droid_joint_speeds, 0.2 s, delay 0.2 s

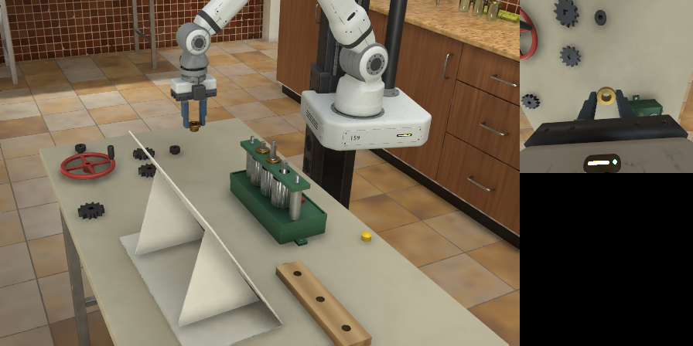R joints 74 31 100 0 49 -89, 209 -521 165, 0 0 -100, -26 96 0, 35. Torso joints 510. Base. Camera 1653 -665 776, -86 20 -47, 20 98 4

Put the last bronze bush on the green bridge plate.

[-0.43, -0.20, 0.07, 0.00, 0.13, 0.43, 1.00, 0.000, 0.000, 0.000, 0.00]
